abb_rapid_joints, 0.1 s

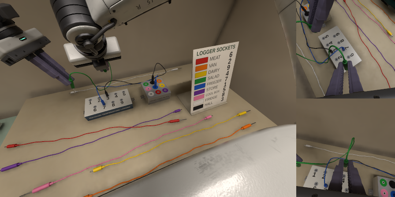R joints 129 7 -115 99 -98 64 91, 552 23 1067, 67 4 -74, 7 -100 1, 12. L joints 103 31 -90 59 -59 99 -82, 541 165 1047, -18 -38 -91, -91 42 0, 12. Torso joints 337. Base. Camera 143 -26 1302, 61 -22 -76, -34 -94 0
T_ROB_R: MoveAbsJ [129.1,7.2,-114.5,99.3,-98.0,63.6,91.4], vmax, fine, tool0;
T_ROB_R: g_MoveTo 11.7;
T_ROB_L: MoveAbsJ [102.7,31.2,-90.2,59.0,-58.9,98.6,-82.2], vmax, fine, tool0;
T_ROB_L: g_MoveTo 11.7;
Set_torso [337.3];
Set_base [0.0,0.0,0.0];

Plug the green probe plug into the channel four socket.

T_ROB_R: MoveAbsJ [126.0,3.7,-120.1,102.6,-107.4,62.6,105.0], vmax, fine, tool0;
T_ROB_R: g_MoveTo 0.0;
T_ROB_L: g_MoveTo 0.0;
Set_base [-0.1,0.2,0.0];
